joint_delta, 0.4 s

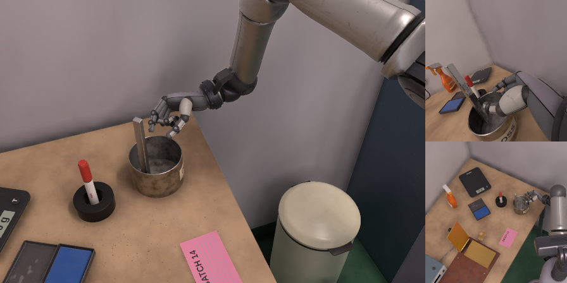R joints 140 67 -53 93 -71 75 94, 332 -530 876, 82 47 -32, 49 -87 0, 16, tips 13 19 105, 13 60 106, 5 36 62, -8 34 55. Torso joints 770. Camera 615 81 1525, -39 -58 -72, -83 55 0

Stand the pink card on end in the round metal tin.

R498500486494497514511500t500500500i500500500m500501500r500500500
